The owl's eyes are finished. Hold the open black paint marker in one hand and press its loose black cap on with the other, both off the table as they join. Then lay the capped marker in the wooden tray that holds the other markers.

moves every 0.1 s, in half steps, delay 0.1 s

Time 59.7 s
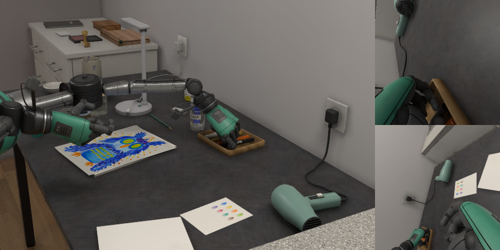C523 R449610534554498584577541451032t515514608i515580609m506543574r490540566l478539560e392601425 L533667611535586538445486583005t517468607i519442609m507455563r490457556l478458550e423621607

L500490502t500504500i500496500m500500501r500500501
L500478500i499495499m500501505r500501502l500501501
L498464498t500500499m500501506r500502506l500502505
L490450498m500500506r500501504l500502504
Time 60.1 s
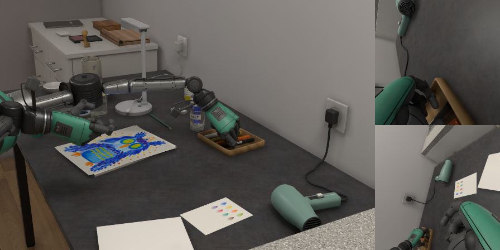C523 R449610534554498584577541451032t515514608i515580609m506543574r490540566l478539560e392601425 L533663611535586538445486583011t517472607i519436608m507456567r490458558l478460552e423620607

L479442495t500499500m500500506r500501506l501501506
L459434491i499500500m500501505r500501505
L442434485m499501504r500501505l501500504
L436438484r500500502
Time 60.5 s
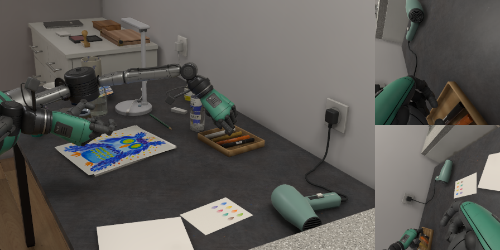C523 R449610534554498584577541451032t515514608i515580609m506543574r490540566l478539560e392601425 L528652610535586538445486583010t518471607i518436608m507456573r490460564l479461558e419617611

L442448485r500500501
L457462489m500500501l500500501
L471474492
L484486497
